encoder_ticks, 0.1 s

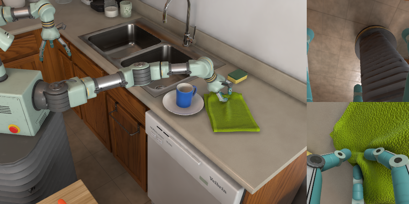R joints 87 49 79 36 94 71 -38, 378 -919 26, 24 -56 -79, -30 73 -61, 26, tips 0 -21 147, 18 10 146, -18 10 147. L joints 112 9 -91 82 -108 117 -56, 489 -14 130, 0 0 -100, 0 -100 0, 142, tips 0 82 147, 71 -41 147, -71 -41 147. Torso joints 285. Camera -858 -703 936, 78 9 -62, 12 -99 1
3043,2604,2943,2456,3120,2853,1611,26,0,-21,147,18,10,146,-18,10,147,3322,2153,1012,2981,817,3381,1415,142,0,82,147,71,-41,147,-71,-41,147,285

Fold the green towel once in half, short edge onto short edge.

3047,2610,2936,2436,3116,2849,1630,34,0,-25,147,24,14,147,-21,12,147,3322,2153,1012,2981,817,3381,1415,142,0,82,147,71,-41,147,-71,-41,147,285
